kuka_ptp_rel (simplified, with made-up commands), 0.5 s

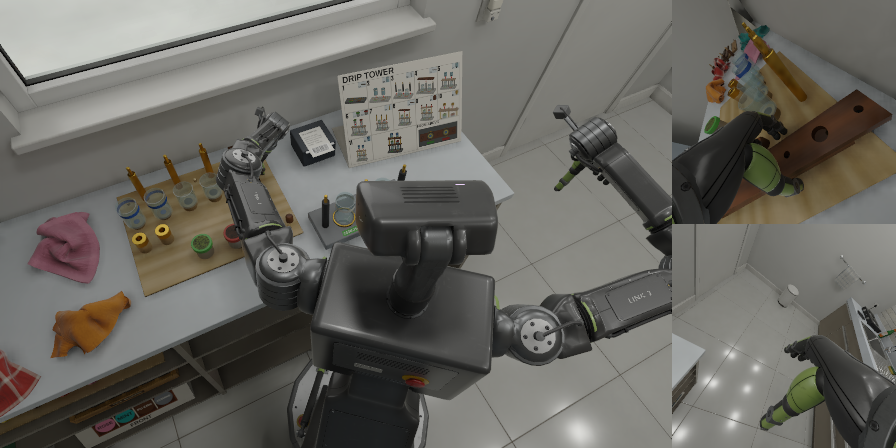R joints 113 61 -97 106 -113 104 -88, 489 -372 1134, -1 1 -100, 58 -82 -1, 96, tips 15 -12 123, 21 106 124, 4 106 125, -13 107 122, -28 104 102. L joints 79 40 -110 44 77 -90 136, 509 508 838, 0 0 -100, 61 -80 0, 73, tips 15 -3 124, 23 -91 126, 6 -90 125, -10 -40 66, -22 -39 59. Torso joints 455. Base. Camera -262 68 1941, 51 10 -85, 23 -97 3

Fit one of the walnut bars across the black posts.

L: PTP_REL {A1 -0.37, A2 -0.24, A3 0.07, A4 -0.48, A5 -0.01, A6 0.28, A7 -0.09}
L: GRIP(57.1)
L: SET_thumb({thumb_x 0.0, thumb_y -6.0, thumb_z 0.0})
L: SET_index({index_x -0.1, index_y 6.3, index_z 0.0})
L: SET_middle({middle_x -0.1, middle_y 7.7, middle_z 0.0})
